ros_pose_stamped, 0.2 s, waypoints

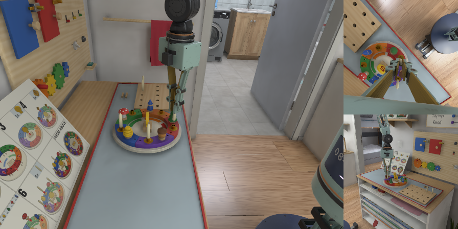R 596 -288 148, 0 0 -100, -64 77 0, 10. Base. Camera 669 435 557, -7 -85 -52, -100 5 6
pose: {position: {x: 0.5964, y: -0.2883, z: 0.1478}, orientation: {x: 0.340, y: -0.940, z: 0.000, w: 0.001}}
gripper: {position: 0.0103}
base: {forward: 0.0000, left: 0.0000, turn_left: 0.000}

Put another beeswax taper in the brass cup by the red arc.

pose: {position: {x: 0.5964, y: -0.2883, z: 0.1338}, orientation: {x: 0.340, y: -0.940, z: -0.002, w: 0.000}}
gripper: {position: 0.0059}
base: {forward: 0.0001, left: 0.0001, turn_left: 0.000}
